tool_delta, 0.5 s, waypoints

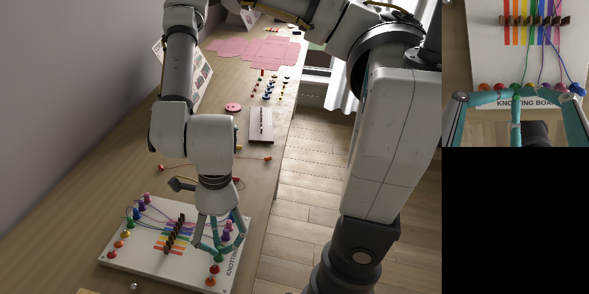R -2 595 444, 3 100 2, 72 -4 69, 7, tips 0 -9 199, 9 6 199, -9 6 200. Base. Camera 645, 0 59 81, 100 -1 0

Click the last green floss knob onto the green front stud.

R500499513501500500523t500523490i469482484m531481483 B500500500
